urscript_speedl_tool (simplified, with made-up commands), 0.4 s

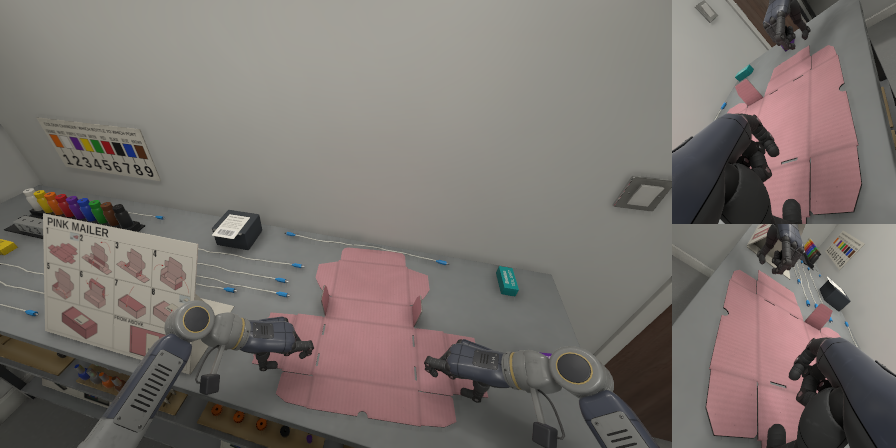R 226 635 284, -20 97 11, -85 -23 47, 31, tips 15 15 107, 16 79 107, 6 44 74, -10 40 66, -21 39 59. L -100 635 330, 22 97 6, -95 23 -21, 30, tips 16 -15 107, 16 -78 107, 6 -44 74, -10 -40 66, -22 -39 60. Base. Head 7 38. Camera 1534, 0 61 79, 100 0 0

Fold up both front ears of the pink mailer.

right: speedl(in_tool([0.025, -0.036, 0.029, 0.00, 0.01, -0.01]), a=5)
right: rq_move(170)
right: set_thumb([0.000, 0.000, 0.000])
right: set_index([0.000, 0.000, 0.000])
right: set_middle([0.000, 0.000, 0.000])
right: set_ring([0.000, 0.000, 0.000])
right: set_little([0.000, 0.000, 0.000])
left: speedl(in_tool([0.024, 0.033, 0.027, 0.01, 0.00, 0.01]), a=5)
left: rq_move(173)
left: set_thumb([0.000, 0.000, 0.000])
left: set_index([0.000, 0.000, 0.000])
left: set_middle([0.000, 0.000, 0.000])
left: set_ring([0.000, 0.000, 0.000])
left: set_little([0.000, 0.000, 0.000])
set_base([0.000, 0.000, 0.000])
set_head([0.00, 0.00])
